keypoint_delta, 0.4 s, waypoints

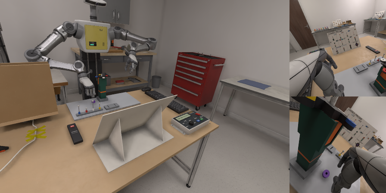R -366 484 974, 0 100 0, 73 0 -68, 17, tips 16 26 122, 18 72 123, 7 47 79, -11 43 70. L -111 312 1154, -33 91 -24, -60 0 80, 36, tips 13 -15 126, 16 -86 128, 7 -47 80, -11 -44 71. Base. Camera 557, 4 42 91, 100 -10 0

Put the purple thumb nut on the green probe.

R503507502496500503503500497t500500501i500503501m500500500r500500501 L500501499502499497497499504t500500500i500500500m500500500r500500500 B500500500
